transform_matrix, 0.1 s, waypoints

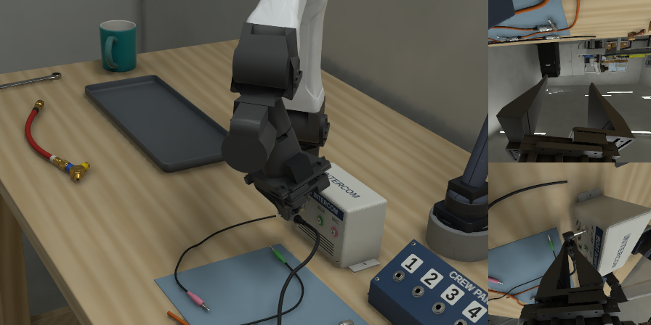R 222 -134 60, -32 20 -92, -94 5 34, 12. L 271 318 126, 93 -17 -32, 26 94 24, 75. Camera 877 617 639, -54 -71 -45, -81 59 4
right matrix: -0.112 -0.940 -0.323 0.222 -0.978 0.047 0.203 -0.134 -0.175 0.339 -0.924 0.060; gripper: 0.012
left matrix: -0.261 0.257 0.930 0.271 0.306 0.936 -0.173 0.318 -0.915 0.240 -0.324 0.126; gripper: 0.075

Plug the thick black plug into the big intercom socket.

right matrix: -0.094 -0.943 -0.318 0.212 -0.979 0.030 0.201 -0.133 -0.181 0.330 -0.927 0.061; gripper: 0.002
left matrix: -0.262 0.257 0.930 0.271 0.306 0.936 -0.173 0.318 -0.915 0.240 -0.324 0.126
